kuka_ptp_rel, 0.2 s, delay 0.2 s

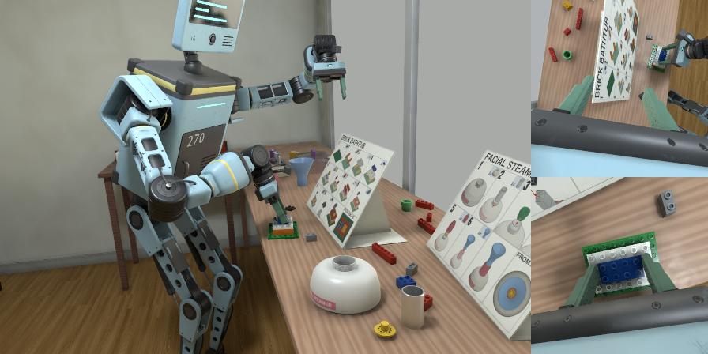R joints 66 32 -66 119 -143 88 46, 443 -84 53, 34 17 -92, 45 -90 0, 62. L joints 114 49 -60 100 -79 91 -5, 521 206 403, 26 -43 -86, -86 -52 0, 71. Torso joints 442. Base. Camera 971 -1171 478, -46 86 -24, 89 46 -7

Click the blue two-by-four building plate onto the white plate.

R: PTP_REL {A1 -0.45, A2 -0.01, A3 -0.07, A4 -0.76, A5 0.01, A6 -0.76, A7 -0.23}
R: GRIP(52.4)
L: PTP_REL {A1 0.04, A2 -0.13, A3 -0.04, A4 -0.21, A5 -0.05, A6 0.03, A7 -0.08}
